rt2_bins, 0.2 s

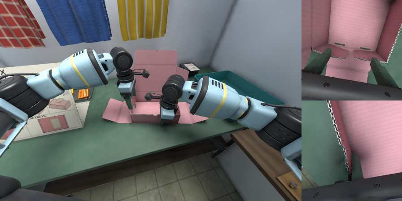R 515 -5 803, 0 14 -99, 100 10 1, 3. L 578 150 867, 1 -7 -100, -100 -7 -1, 87. Base. Head 7 44. Camera 220 10 1221, 72 9 -69, 13 -99 0

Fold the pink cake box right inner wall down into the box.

0 128 128 128 128 128 128 255 128 127 124 129 121 128 72 128 128 128 128 128
